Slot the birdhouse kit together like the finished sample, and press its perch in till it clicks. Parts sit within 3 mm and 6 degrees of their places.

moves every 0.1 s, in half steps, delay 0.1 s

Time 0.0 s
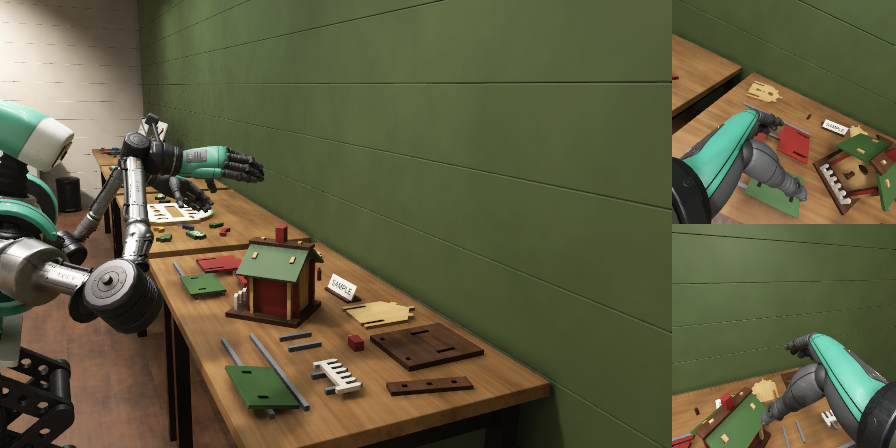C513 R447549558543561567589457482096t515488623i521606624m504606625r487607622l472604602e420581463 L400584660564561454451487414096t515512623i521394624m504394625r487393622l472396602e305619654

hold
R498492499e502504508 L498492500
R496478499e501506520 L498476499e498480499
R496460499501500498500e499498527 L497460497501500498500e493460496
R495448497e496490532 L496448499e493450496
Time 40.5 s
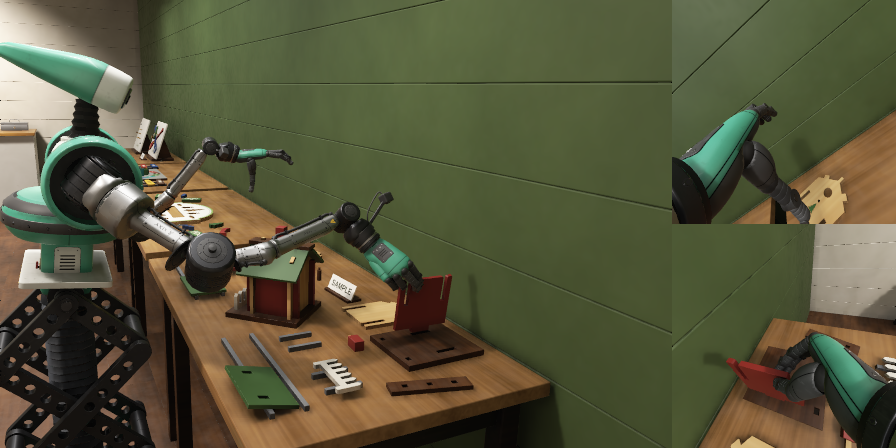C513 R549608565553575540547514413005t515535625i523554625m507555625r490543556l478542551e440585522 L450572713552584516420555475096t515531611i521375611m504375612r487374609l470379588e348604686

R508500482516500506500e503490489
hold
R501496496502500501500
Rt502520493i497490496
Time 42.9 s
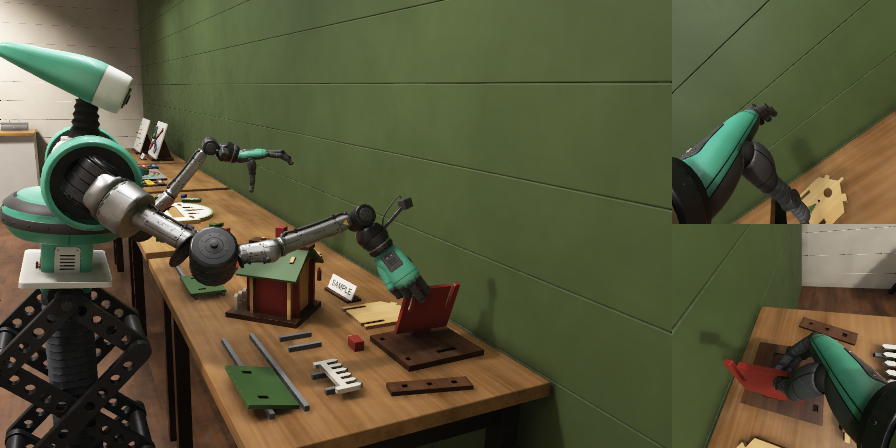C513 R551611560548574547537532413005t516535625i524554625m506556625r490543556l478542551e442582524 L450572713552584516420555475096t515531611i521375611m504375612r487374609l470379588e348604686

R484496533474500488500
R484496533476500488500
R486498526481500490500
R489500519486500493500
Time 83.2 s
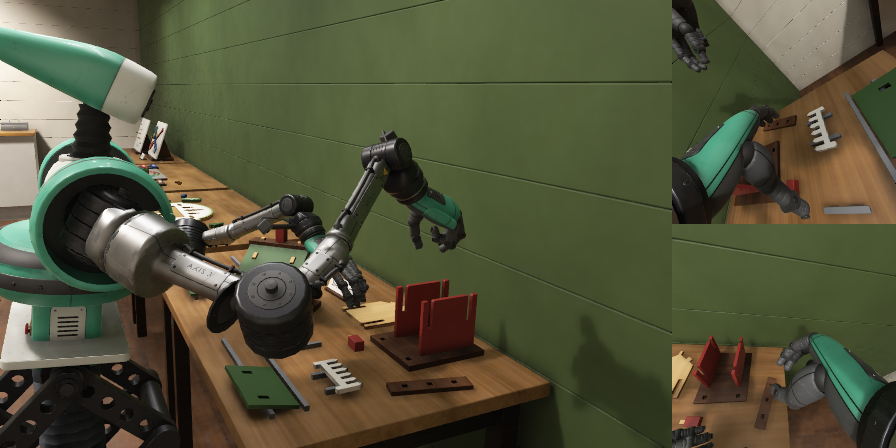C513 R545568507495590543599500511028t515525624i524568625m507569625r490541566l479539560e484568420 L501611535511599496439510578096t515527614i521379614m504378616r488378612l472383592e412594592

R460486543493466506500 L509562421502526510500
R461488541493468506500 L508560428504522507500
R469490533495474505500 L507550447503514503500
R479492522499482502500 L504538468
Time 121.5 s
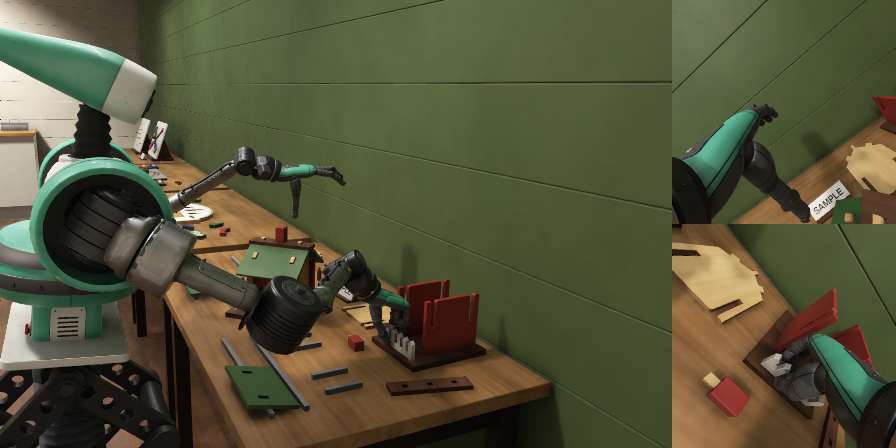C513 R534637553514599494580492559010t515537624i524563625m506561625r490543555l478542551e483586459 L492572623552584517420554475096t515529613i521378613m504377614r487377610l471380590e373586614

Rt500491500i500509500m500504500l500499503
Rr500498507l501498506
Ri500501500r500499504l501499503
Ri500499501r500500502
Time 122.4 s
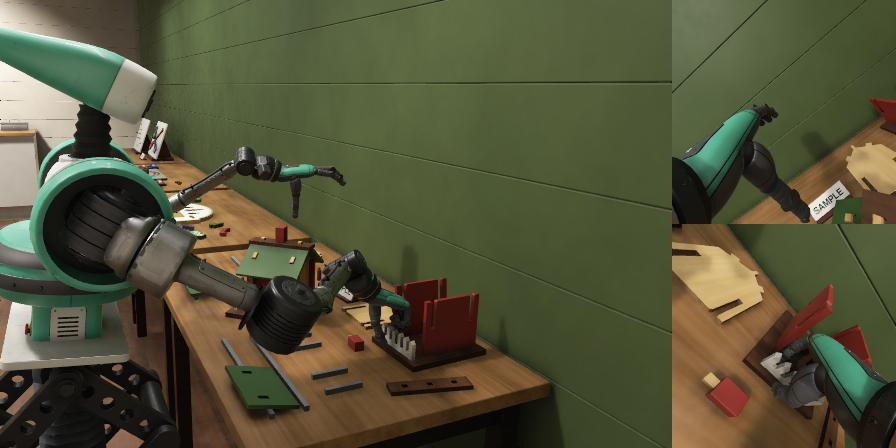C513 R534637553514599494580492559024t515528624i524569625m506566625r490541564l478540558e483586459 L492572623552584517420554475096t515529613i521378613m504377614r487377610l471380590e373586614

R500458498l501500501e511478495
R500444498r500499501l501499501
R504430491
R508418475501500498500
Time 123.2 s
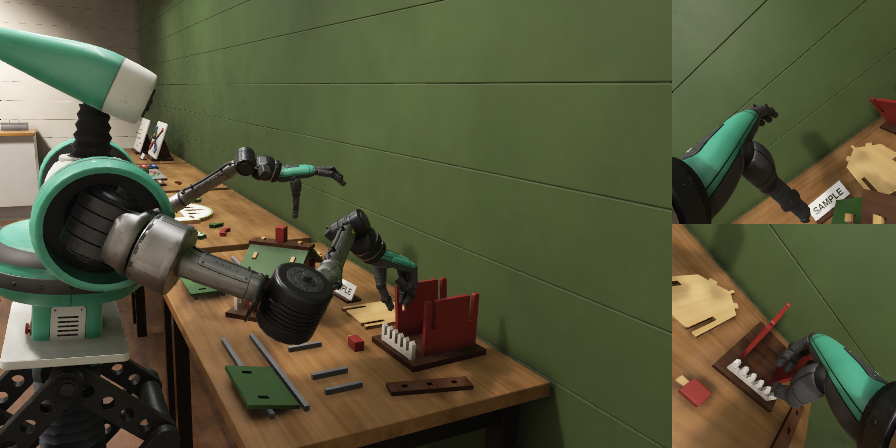C513 R537610545518598497580487559023t515528624i523567626m506566625r490540566l479539560e488577449 L492572623552584516420554475096t515529613i521378613m504377614r487377610l471380590e373586613

R518414435514500490500e502470427
R518414435513500488500
R518418433513500488500
R518422435513500488500
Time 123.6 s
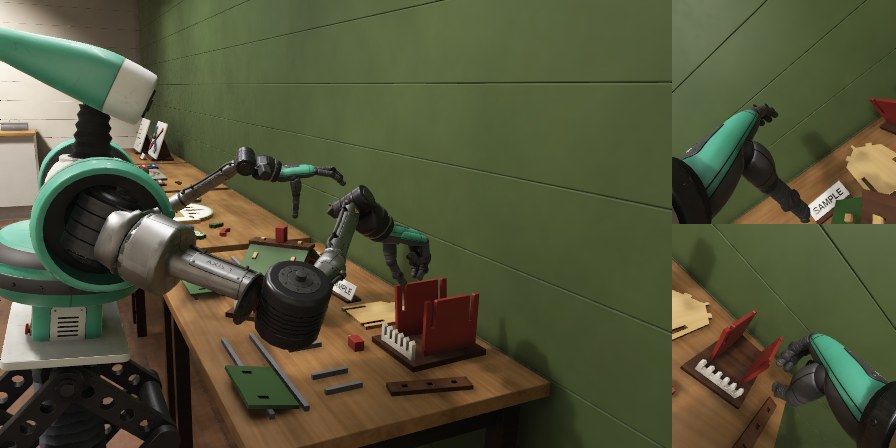C513 R541592532526596507578475557023t515528624i523567626m506566625r490540566l479539560e488572434 L492572623552584516420554475096t515529613i521378613m504377614r487377610l471380590e373586614

R515434445512500491500
R510452458509500494500
R508472475505500497500
R504488491
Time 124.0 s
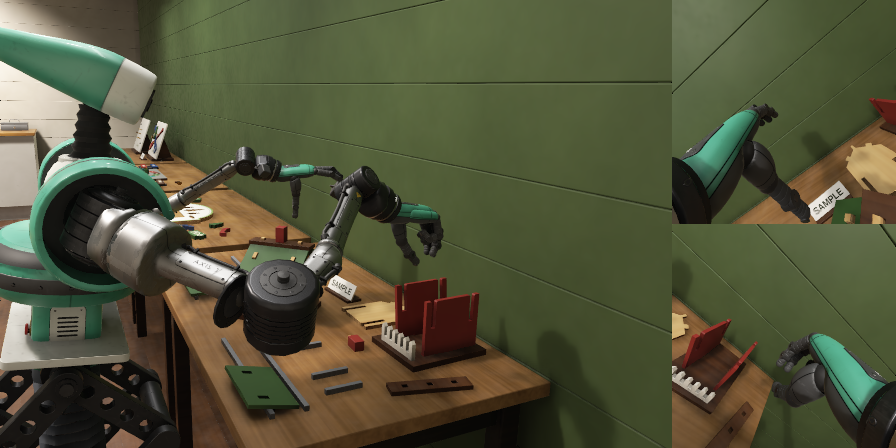C513 R544577520533593516576464554023t515528624i523567626m506566625r490540566l479539560e485568422 L492572622552584517420554475096t515529613i521378613m504377614r487377610l471380590e373586614

hold
hold
hold
R500498500
Re504502499 L500496500e503504503
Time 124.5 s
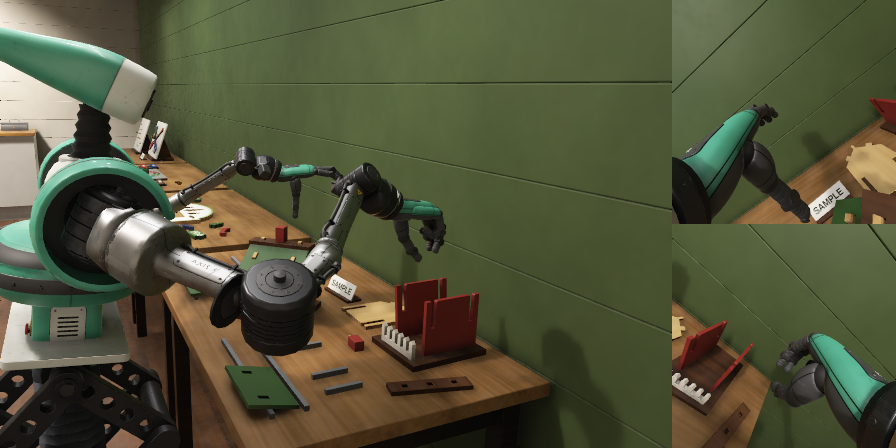C513 R545576519533593516576463554023t515528624i523567626m506566625r490540566l479539560e485568421 L492572622552584517420554475096t515529613i521378613m504377614r487377610l471380590e373586614

R500498500e506508500 Le508510506
R500498500e509516502 Le510516508
Re509518504 L500496500e511518510
Re512522505 Le513522511
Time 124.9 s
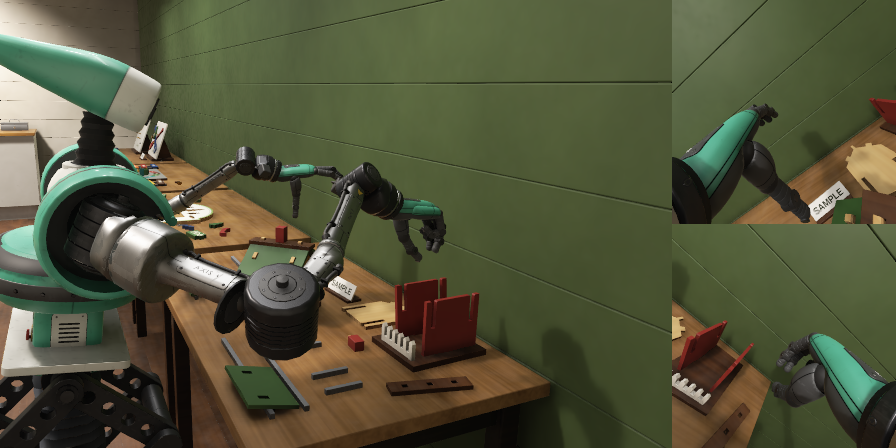C513 R545576519533593516576463554023t515528624i523567626m506566625r490540566l479539560e486569421 L492572622552584517420554475096t515529613i521378613m504377614r487377610l471380590e375588615

R498496499500500498500e514526507 Le518524512
Re517530508 Le520528513
R498496500e518532512 Le522528513
Re518532514 Le524528512
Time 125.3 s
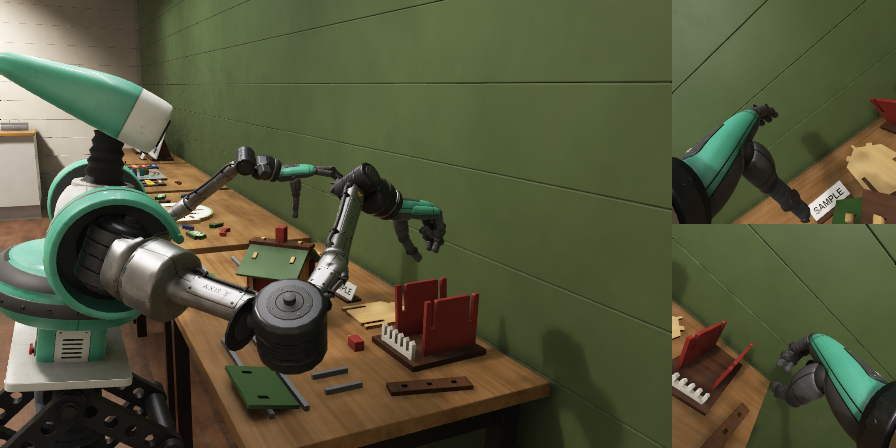C513 R545576519534593516576463554023t515528624i523567626m506566625r490540566l479539560e489575422 L492572623552584517420554475096t515529613i521378613m504377614r487377610l471380590e378593617

Re518528512 Le524528512
Re520528513 L498498499e524528512
Re520530513 Le526528514
Re520532515 Le528528513
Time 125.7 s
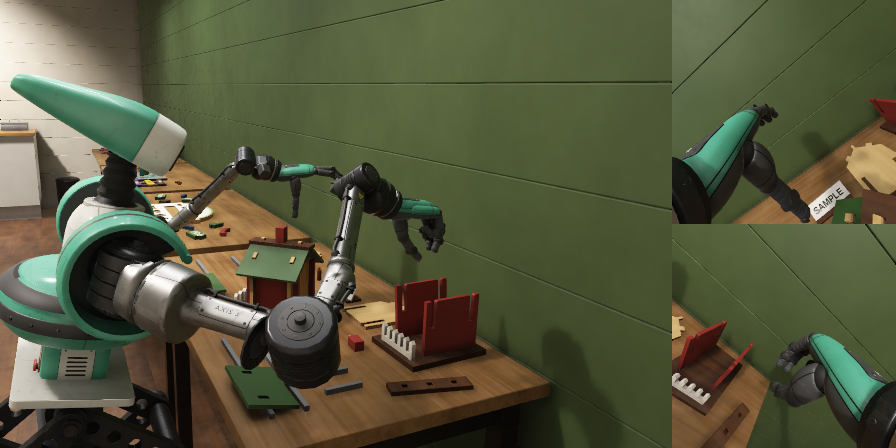C513 R545576519534593516576463554023t515528624i523567626m506566625r490540566l479539560e493581425 L492572622552584517420554475096t515529613i521378613m504377614r487377610l471380590e383599620

Re521532517 Le530528513
R500500500e520528515 L500498500e528526513
Re518524514 L500500500e523522510
Re513518511 Le518516508
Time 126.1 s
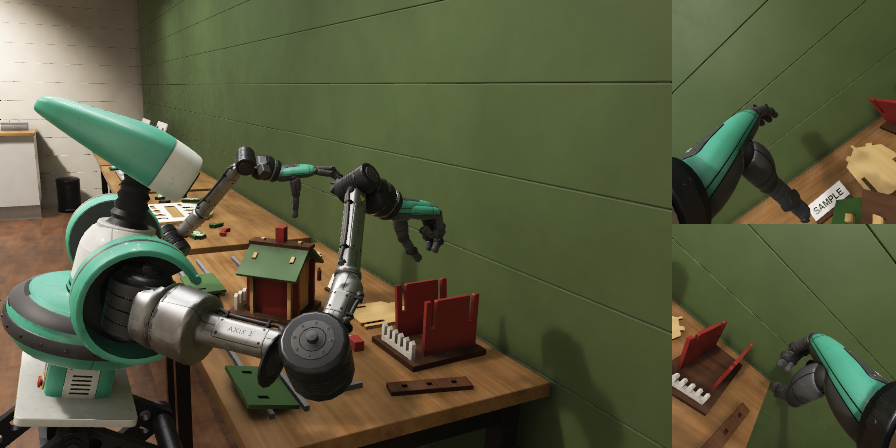C513 R545576519534593516576463554023t515528624i523567626m506566625r490540566l479539560e497588428 L492572623552584517420554475096t515529613i521378613m504377614r487377610l471380590e390605623

L500500498
R498502499e505510505 Le507510502
hold
hold
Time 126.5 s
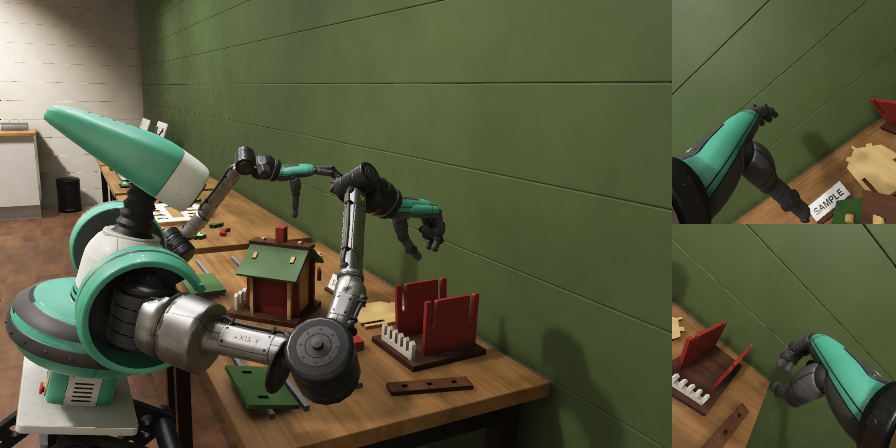C513 R545576519534593516576463554023t515528624i523567626m506566625r490540566l479539560e499591430 L492572622552584517420554475096t515529613i521378613m504377614r487377610l471380590e392607624

R502498501 L500500502
hold
hold
L500480500
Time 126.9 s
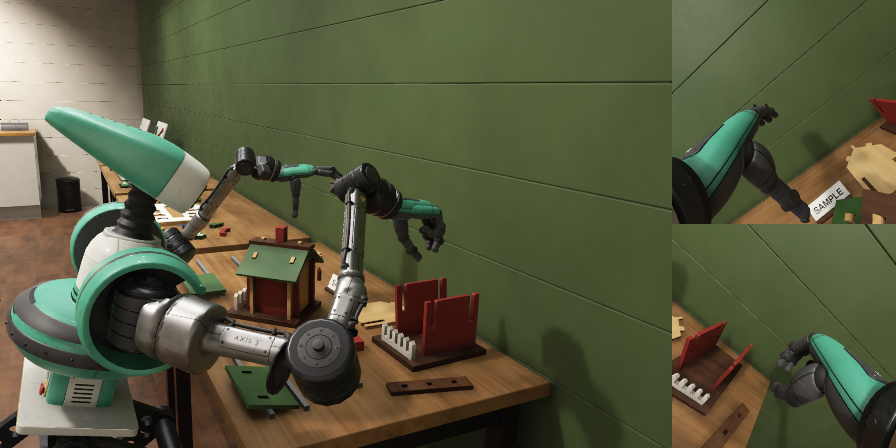C513 R545575519534593516576463554023t515528624i523567626m506566625r490540566l479539560e500591431 L492572622552584516420554475096t515529613i521378613m504377614r487377610l471380590e393608624

L500458500
L500440500
L500432500
L500440498
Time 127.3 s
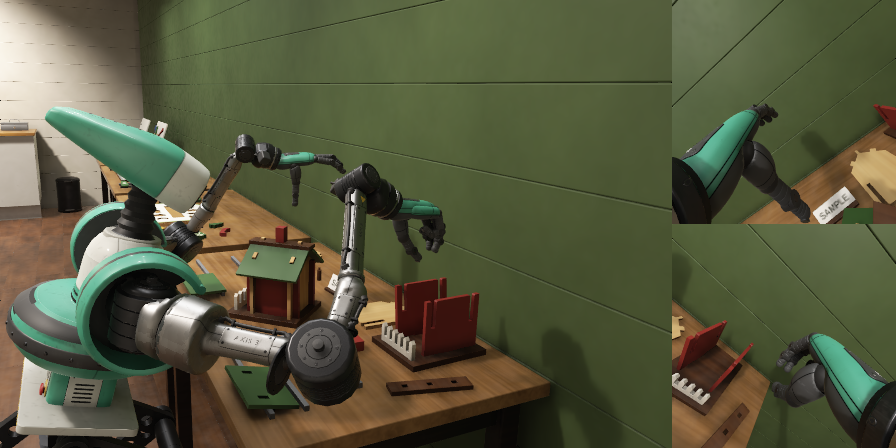C513 R545576519534593516576463554023t515528624i523567626m506566625r490540566l479539560e500591431 L492562623552584516420554475096t515529613i521378613m504377614r487377610l471380590e397603624

L500458500
L500480500
hold
hold
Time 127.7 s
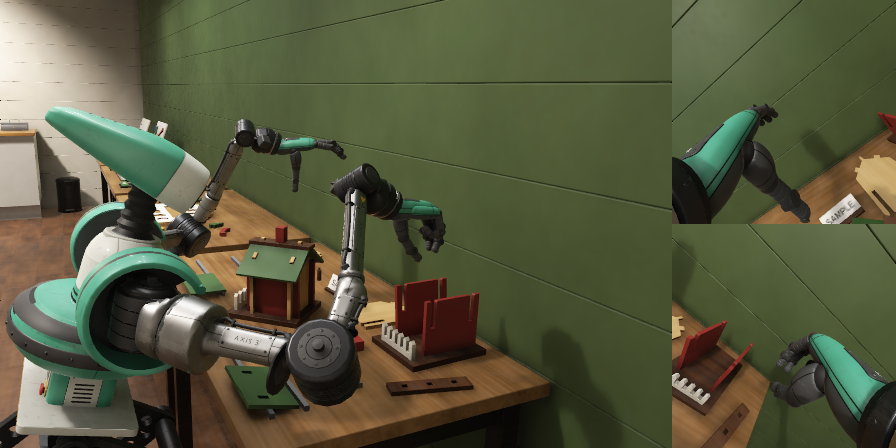C513 R545576519534593516576463554023t515528624i523567626m506566625r490540566l479539560e500591431 L492555622552584516420554475096t515529613i521378613m504377614r487377610l471380590e403597624

B500500501
B500500506
B500501516
R498500500 B499501528
B499501539
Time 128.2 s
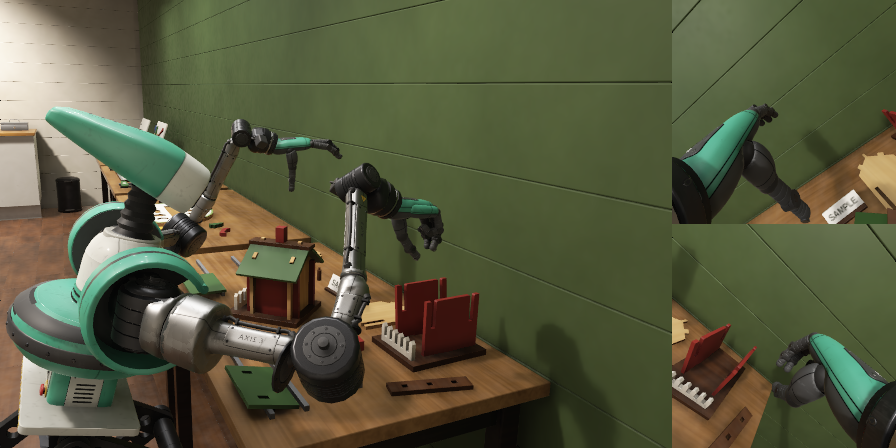C513 R544576524533593517574463556023t515528624i523567626m506566625r490540566l479539560e501591433 L488555626551584518421554473096t515529613i521378613m504377614r487377610l471380590e400598625

B498501549
L498498500 B498501557
B498501565
B498501571
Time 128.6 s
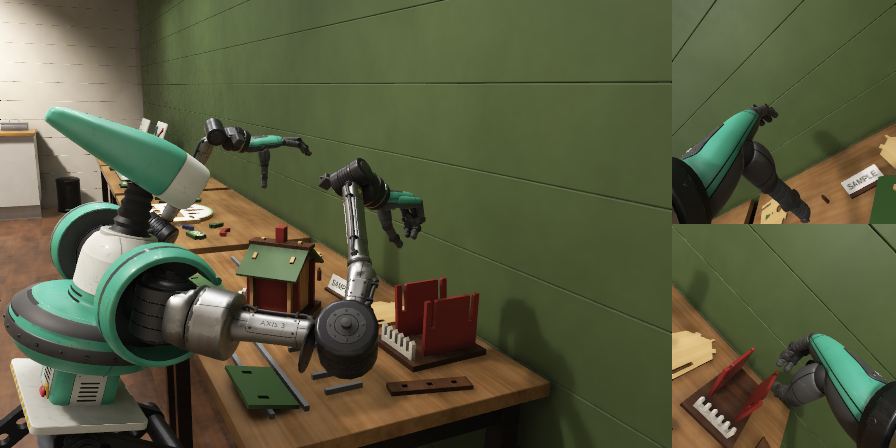C513 R537576548530593522565463567023t515528624i523567626m506566625r490540566l479539560e508591450 L465555640548584526426554461096t515529613i521378613m504377614r487377610l471380590e381598625

B498501575
B498501577
B498501578
B498502578
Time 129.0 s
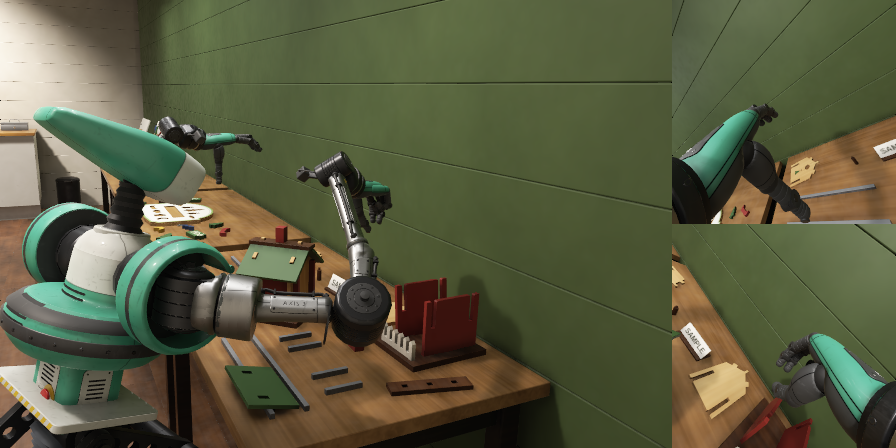C513 R520576581525593528548463580023t515528624i523567626m506566625r490540566l479539560e514591478 L430555654541584536437554445096t515529613i521378613m504377614r487377610l471380590e351597621

B498502575
B498501569
B498501563
B499501555
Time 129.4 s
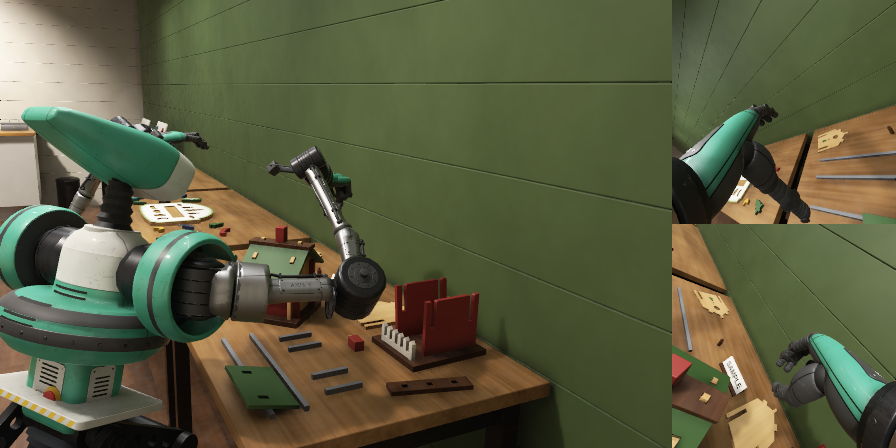C513 R497576608518593533529463588023t515528624i523567626m506566625r490540566l479539560e513591507 L392555660532584544450554432096t515529613i521378613m504377614r487377610l471380590e323598610

B499501546
B499501536
B499500525
B500500513
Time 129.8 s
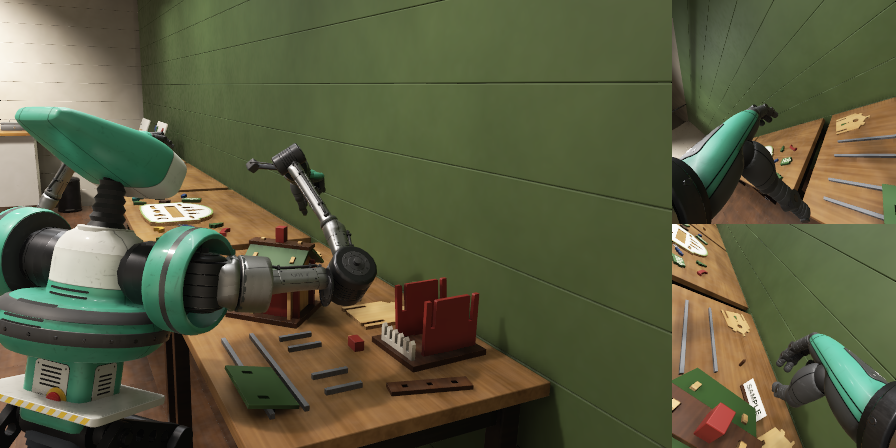C513 R481576622514593535517463591023t515528624i523567626m506566625r490540566l479539560e510591525 L370555660526584548460554426096t515529613i521378613m504377614r487377610l471380590e306598600

hold
hold
hold
hold
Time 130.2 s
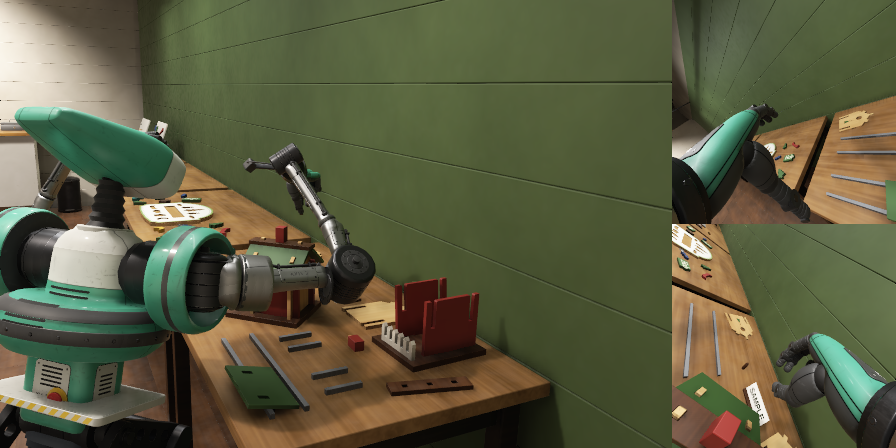C513 R479576623513593535516463591023t515528624i523567626m506566625r490540566l479539560e509591528 L369555659525584548460554426096t515529613i521378613m504377614r487377610l471380590e304598598

Rt500499500
Rt500492502i501510501m501505501r500500501
Rt499472501i501531497m501522500r499501514l500499505
Rt499453494i499550489m500541496r497525542l499506528
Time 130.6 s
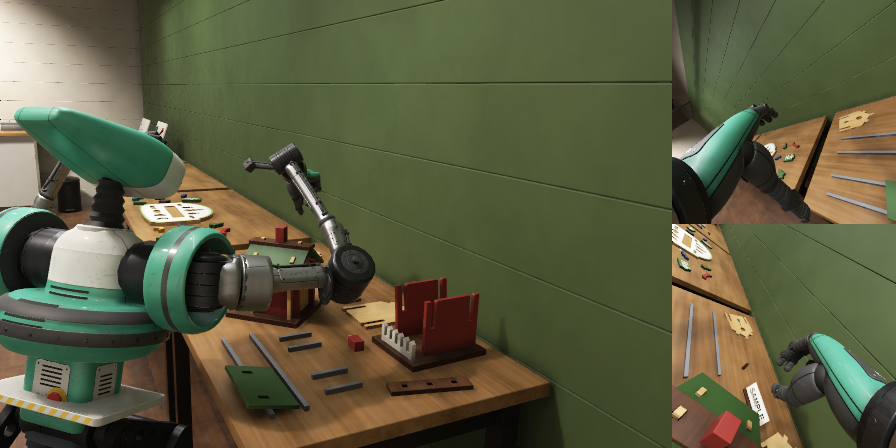C513 R479576623513593535516463591032t515523625i524572626m506569626r490540567l479539560e509591528 L369555659525584548460554426096t515529613i521378613m504377614r487377610l471380590e304597598

Rt501447482i497551481m498553485r495566545l494540544
Rt500461481r499582525l488578525
Rt499481487i498516490l491580495
Rt501494494m499511493l495546483
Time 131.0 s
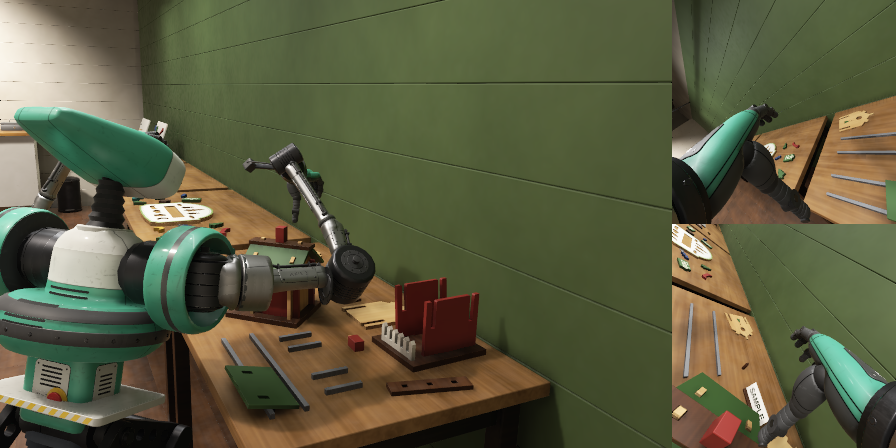C513 R479576623513593535516463591096t514467611i522627609m505623613r486609614l470594605e509591528 L369555659525584548460554426096t515529613i521378613m504377614r487377610l471380590e304598598

Rt501498497r500514492l502514488
Rl501505494
Lt500499502i500502503m500501501r500501501
Rr500502499 Lt500494505i501507507m501505504r500519506l500507506
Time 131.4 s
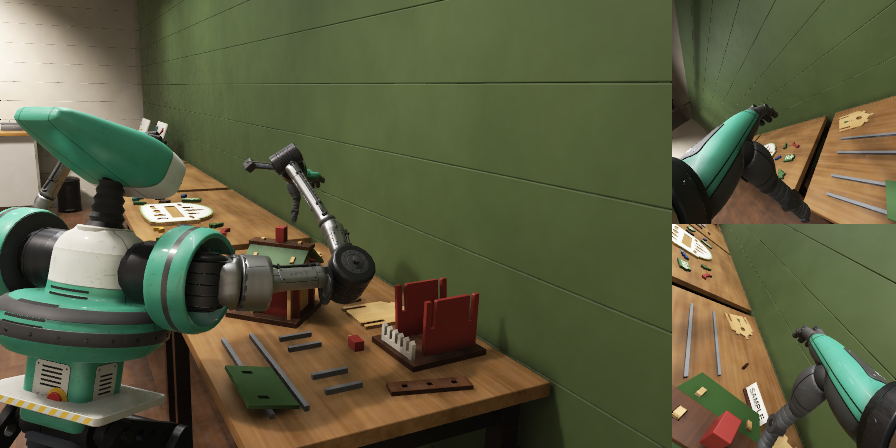C513 R479576623513593535516463591096t515464606i521630607m504630608r487630605l470623586e509591528 L369555659525584548460554426096t515529613i521378613m504377614r487377610l471380590e304598598

Lt501488508i502510508m502511508r501563497l503538517
Lt500485508i502515508m502514509r502577471l507571501
Lt501488506i502511506m502512507r502559454l507571468
Lt500493503r502523463l504542458
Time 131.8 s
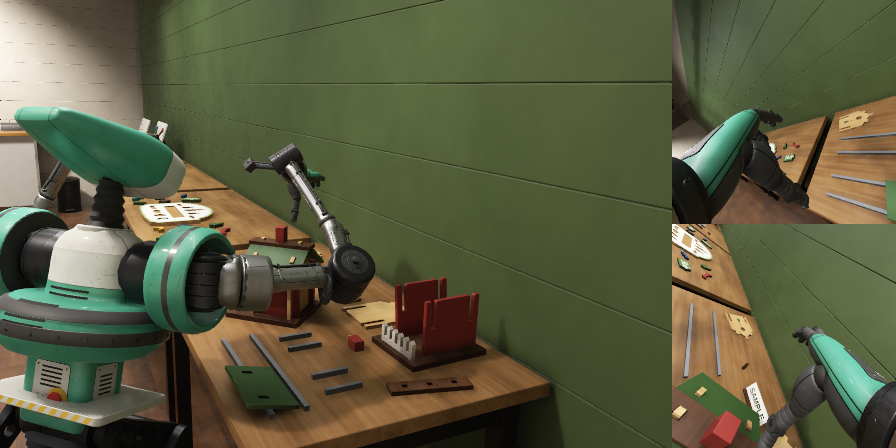C513 R479576623513593535516463591096t515463606i521630607m504631608r487631604l469625583e509591528 L369555659525584548460554426096t515517621i523390622m506389623r488448597l476436602e304598598

Lr501505483l501510469
Lt499499500l500500488
R502498500t500503503i500496504m500497503r500497503l501497503 L503498497t499497501i500507501m500503500r500500495l501500494
R517492496498494500500t500505505i500493505m500495504r500495505l502496505 L519486493498500500500t500492501i500513501m500509500l501500497
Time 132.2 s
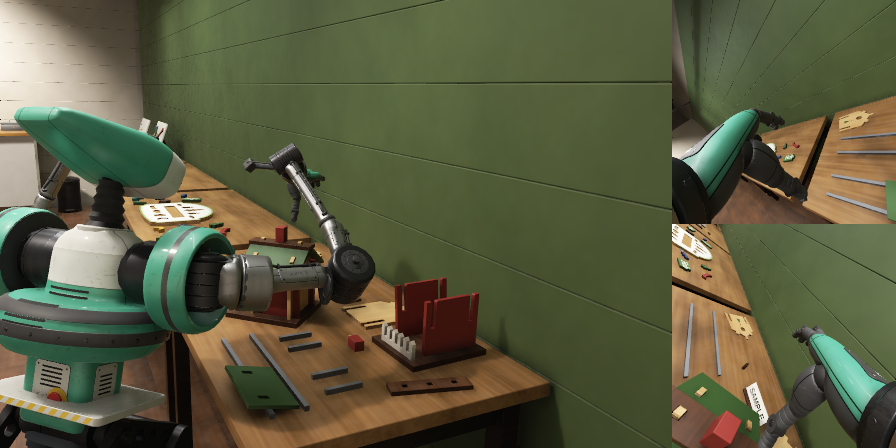C513 R479576623513593535516463591096t515463606i521630607m504631608r487631604l469625583e509591528 L369555659525584548460554426096t515512623i524394624m507393625r490460570l478461562e304598598

R537490492496488499500i500493506m500495505 L540472486494498500500t500487501i500515501m500512500
R563506488491478498500t500503503i500494504m500495504r500495504l501498503 L564458475489496499500t500487500i500513500m500512500
R579528486487470497500t500503503m500495504r500495503l501496504 L579448471485494498500t500489500i500513500m500512500
R585542484485466498500r500496503 L587444469481492499500t500488500i500512500m500512500
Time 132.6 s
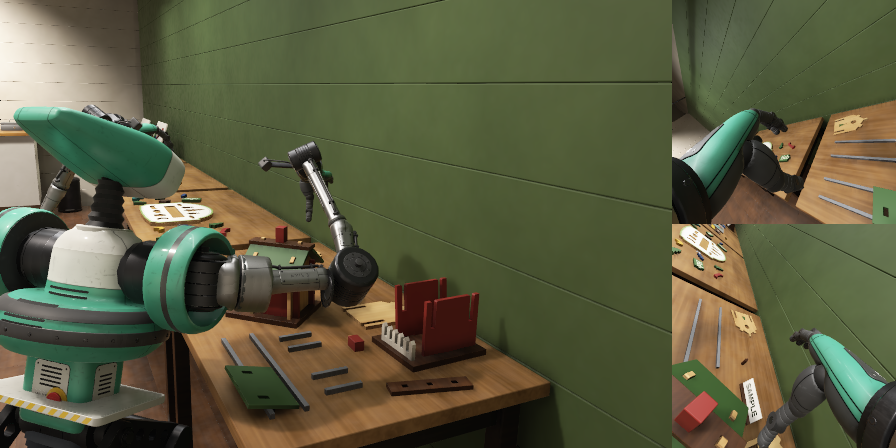C513 R489577621510594531504468595096t515468611i521622614m504624614r488625610l471621588e511592524 L378548656525587543462550422074t515498624i524412625m507407625r490460567l479461560e312592602

R583550485485466500500t500503502 L587442469477490498500t500485500i500512500m500512500
R581554485487466497500t500500499 L585442470477490498500t500487500i500512500m500512500
R581560485487466497500t500504502i500496502m500498501 L585442470479492497500t500489500i500507500m500512500
R581564485485466498500t500501500i500501500m500499500 L583444470479492497500t500491500i500505500m500512500
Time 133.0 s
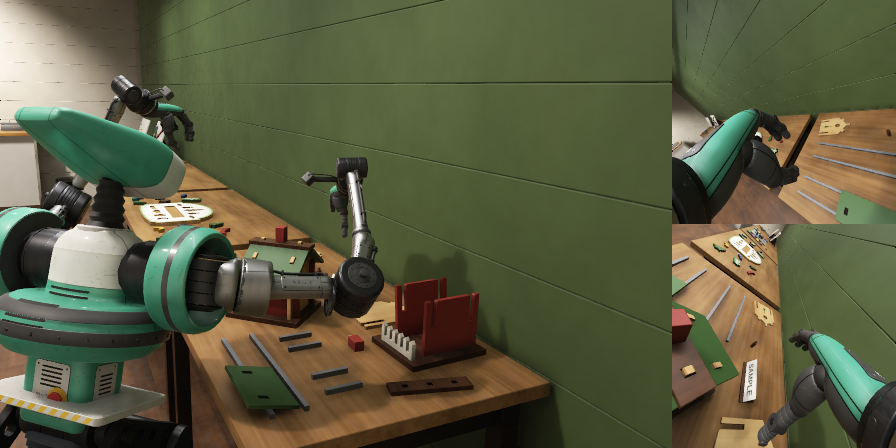C513 R506588618504597523479479595096t515471613i521621614m504621616r488622612l471618591e513594517 L397536649524593529469536412043t515483624i524427625m506422625r490460567l479461560e332575606

R581568487485466498500t500505503i500498501m500498500 L577448472479492497500t500500499m500501500
R578572488486468495500t500510505i500495502m500497501 L560460478483492498500t501494499i499506499m500502499r500500498l500500499
R575576487486468495500t500514506i500492503m500496501 L540472486489494499500t500498500i500502500m500503500r500500499l501500500e531452476
R569580488489470497500t500512505i500494503 L517486494t500497500i500501500m500504500
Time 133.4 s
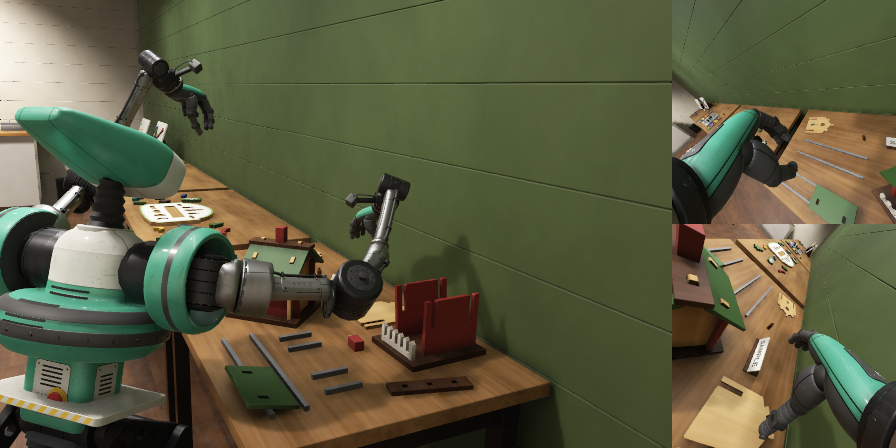C513 R524604615501599512456489589096t515478617i521616616m504618617r488622612l471618591e512596518 L413526643523596517474523406032t515477624i523432625m507428625r490460566l479461559e349558601

R566582491489474497500t500492496i500506498m500504499 L502494500500500498500t500492498i500503499m500506499r500500498l500500498
R558586491491480496500i500508497 Lt500501500i500499500m499500500r500500501l500500501
R547586490493486498500 L500500500t500495499i500503499m500502499r500500499l500500499
R531570492495492497500 Lt500503502i500498501m500499501r500500501l500500501
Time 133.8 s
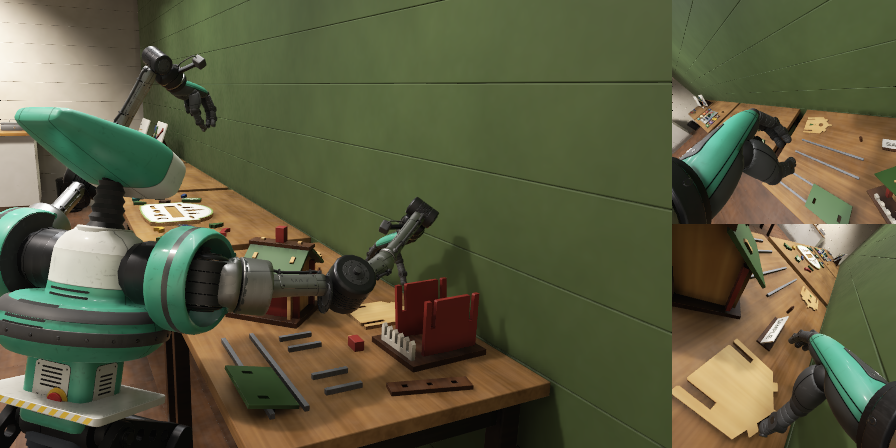C513 R537622612501600505440496580096t515476616i521620615m504621616r488622612l471618591e509596526 L414525643524596516475522406025t515473623i524433625m506433625r490460565l479461559e350555600

R516548498t500498499 Lt500498500i500501500m500502500
R506524500 Lt500503501i500498501m500499501
R502508500
hold
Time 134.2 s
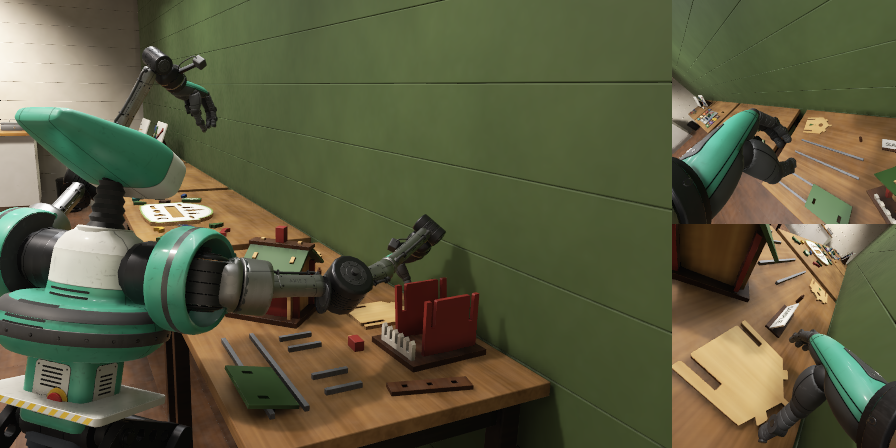C513 R541631612501600503438498579096t515473614i521621615m504621616r488622612l471618591e508598529 L414525642524596516475522406025t515473624i524433625m506433625r490460566l478461559e350555600

Li500499500
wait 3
R500514498
R501530496500498500500
R501538496
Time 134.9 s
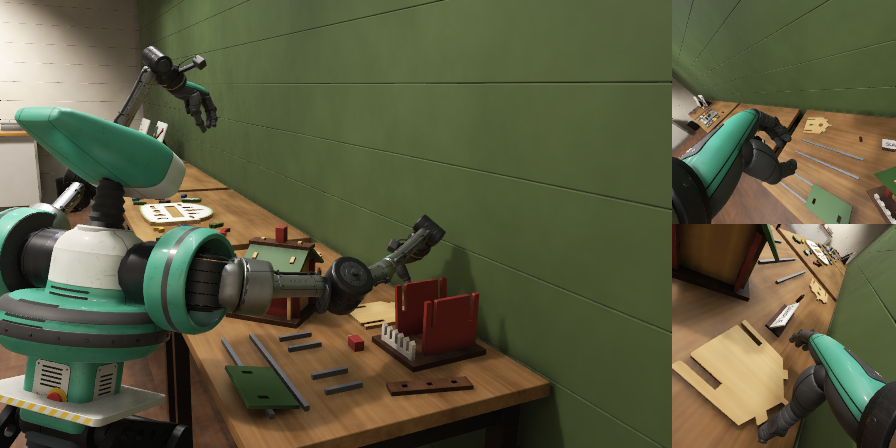C513 R541632612502600504438498579096t515473614i521621615m504622616r488622612l471618591e508598529 L414525642524596516475522406028t515475624i524432625m506432625r490460566l478461559e350555600

R501536498
R501530498e501506498
R500524500e500502500
R500520500500500500500e499502502
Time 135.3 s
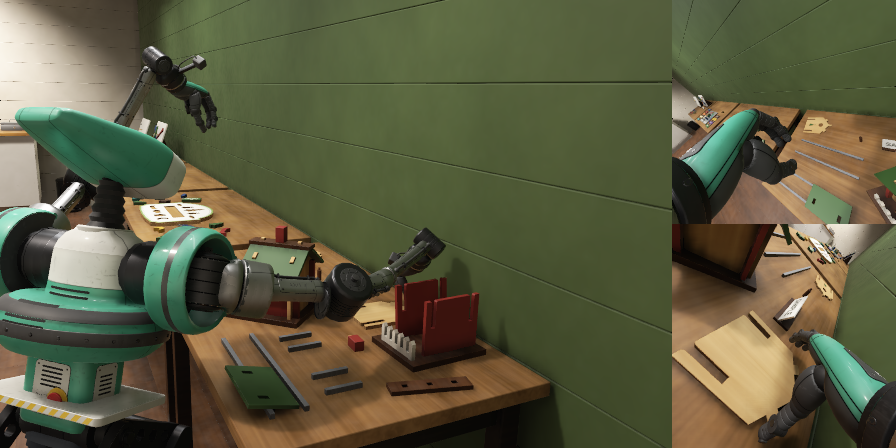C513 R541640611501600503437498578096t515473614i521621615m504622616r488622612l471618591e507601528 L414525643524596516475522406028t515475624i524432625m506432625r490460566l478461559e350555600

R500520498
R500512498
R500504500
hold
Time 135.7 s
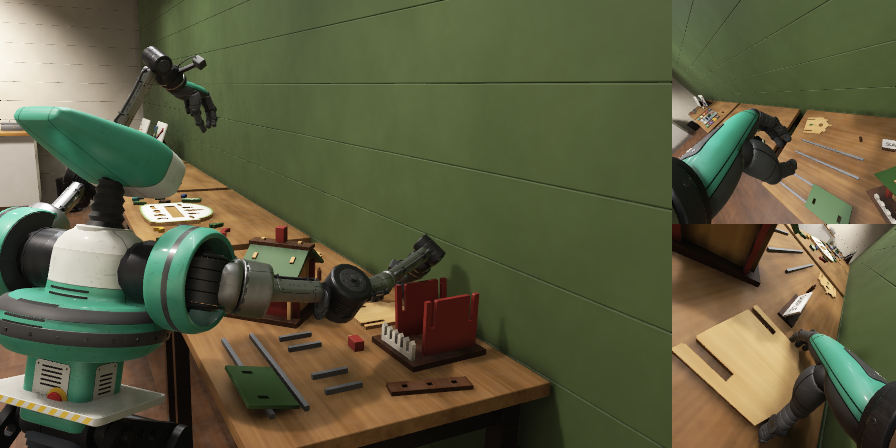C513 R541644611501600503437498578096t515473614i521622614m504622616r488622612l471618591e507602528 L414525643524596516475522406028t515475624i524432625m506432625r490460566l478461559e350555600

Ri500499500
hold
R500502502i500498501
R500504502
R499504502
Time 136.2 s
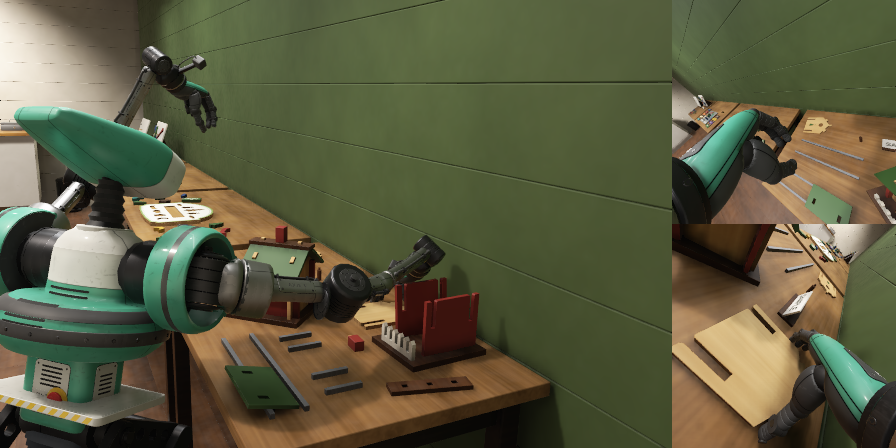C513 R541644611501600503437498578096t515472614i521621614m504622616r488622612l471618591e507602528 L414525642524596516475522406028t515475624i524432625m506432625r490460566l478461559e350555600

hold
R500502500
hold
Rt499503502m500497502r500497502l500499501
Rt500505504m500495504r500495504l500497503
Rm500495504r500495504
